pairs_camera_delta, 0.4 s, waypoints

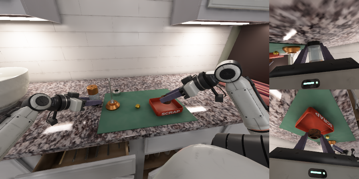R 162 43 503, -52 39 76, -67 36 -65, 54. L -229 66 565, 40 6 92, -89 -22 40, 52. Base. Head -46 29. Camera 350, 0 -88 -48

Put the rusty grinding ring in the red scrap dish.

R: position x=+0 y=+14 z=+8 grip=-13 | L: position x=+0 y=+2 z=+1 rotation rx=-0.2 ry=+0.1 rz=-0.1 grip=-12 | base forward=+0 left=+0 turn_left=+0.0
